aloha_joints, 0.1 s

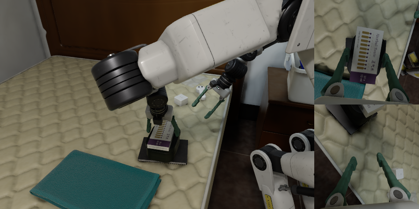R joints 104 -1 -105 82 -35 -27 -141, 529 188 108, 21 52 -83, 85 33 42, 68. L joints 46 78 -40 117 -40 -20 -112, 458 429 120, 30 -24 -92, -63 -78 0, 108. Torso joints 208. Camera -293 789 772, 77 -35 -53, -42 -91 -3
[0.795, 1.358, -0.703, 2.048, -0.701, -0.342, -1.957, 0.87, 1.818, -0.019, -1.825, 1.425, -0.604, -0.478, -2.463, 0.55, 0.208]

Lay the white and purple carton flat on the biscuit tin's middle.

[0.796, 1.373, -0.698, 2.065, -0.706, -0.340, -1.942, 0.87, 1.818, -0.018, -1.825, 1.426, -0.604, -0.478, -2.462, 0.55, 0.208]
